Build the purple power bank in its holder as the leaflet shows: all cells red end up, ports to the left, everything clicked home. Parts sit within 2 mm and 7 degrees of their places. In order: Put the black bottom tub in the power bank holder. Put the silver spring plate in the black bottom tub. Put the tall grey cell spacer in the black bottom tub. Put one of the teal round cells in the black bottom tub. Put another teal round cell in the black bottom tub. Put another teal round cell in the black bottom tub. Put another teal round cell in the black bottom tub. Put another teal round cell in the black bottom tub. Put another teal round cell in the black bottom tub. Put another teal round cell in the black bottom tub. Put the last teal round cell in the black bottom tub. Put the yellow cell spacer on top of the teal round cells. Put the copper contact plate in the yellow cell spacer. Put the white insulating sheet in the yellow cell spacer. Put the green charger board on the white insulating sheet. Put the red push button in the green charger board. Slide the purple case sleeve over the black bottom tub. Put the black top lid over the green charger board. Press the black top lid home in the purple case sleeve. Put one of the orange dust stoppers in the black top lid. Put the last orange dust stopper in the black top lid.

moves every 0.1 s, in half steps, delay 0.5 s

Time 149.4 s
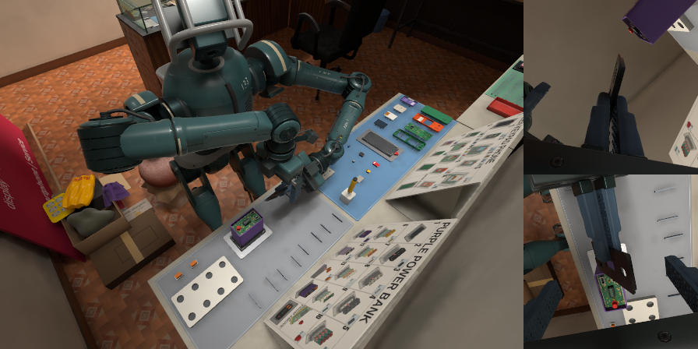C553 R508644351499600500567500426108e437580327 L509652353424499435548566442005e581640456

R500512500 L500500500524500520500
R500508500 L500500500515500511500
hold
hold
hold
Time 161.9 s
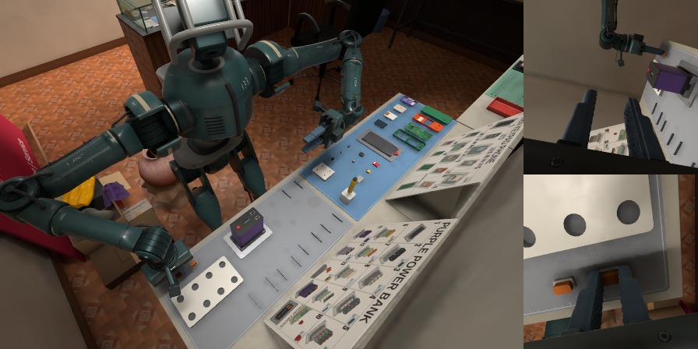C553 R439693308498600500426498433017e368625328 L528640385425499434498600500030e576624494

R503464503
R515446511
R532434521
R556434532
R573442543
R580450551
R584458553
R587464555
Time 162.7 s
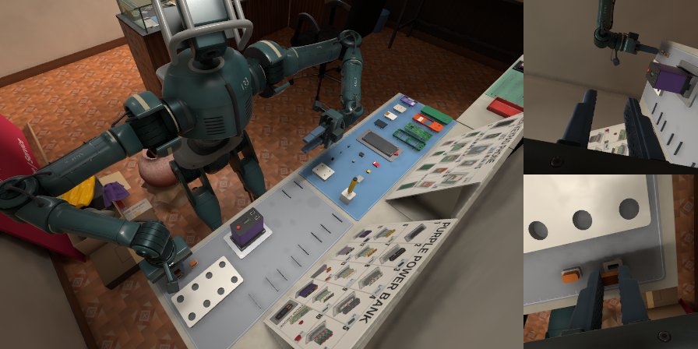C553 R442684309498600499426498433017e370623327 L528640385425499434498600500030e576624494

R589468555
R590472554
R589476555e602458489
R587482555e602460497
R581486549
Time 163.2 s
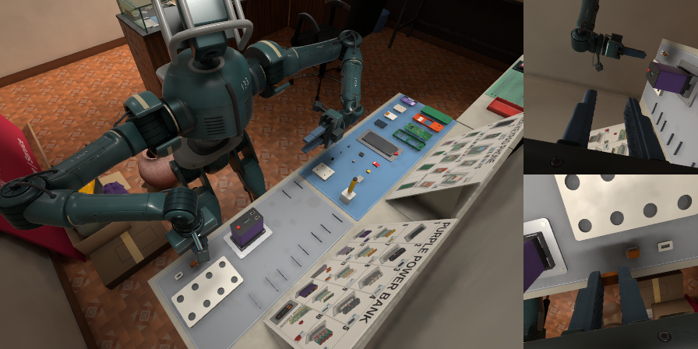C553 R465669324498600499426498433017e390610317 L528640385425499434498600500030e576624494

R564494538
R545502527500502500500
R522516514
R507526503
R500524500
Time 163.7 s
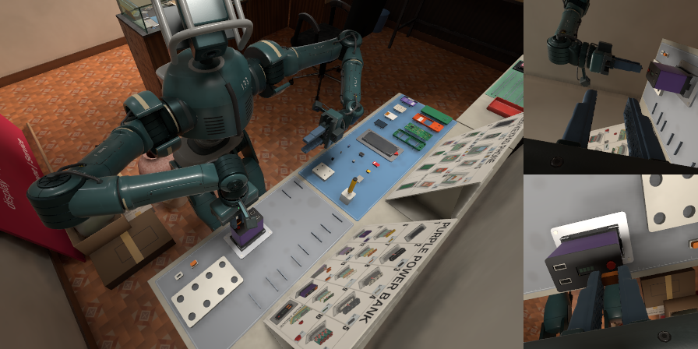C553 R486663337498600499426498433017e418599315 L528640385425499434498600500030e576624494

R498512499
R498504499
hold
hold
R500508500
